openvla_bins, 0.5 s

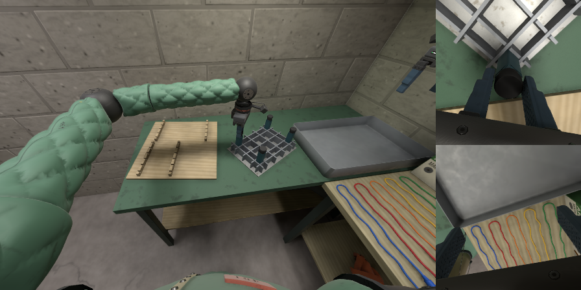R 691 -195 509, 0 72 69, 100 -2 2, 110. L 105 -59 701, 1 72 69, -39 64 -66, 33. Base. Head -2 43. Camera 567, 0 -72 -69

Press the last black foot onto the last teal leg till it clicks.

128 128 128 128 128 128 255 128 126 127 128 128 128 162 128 128 128 128 128
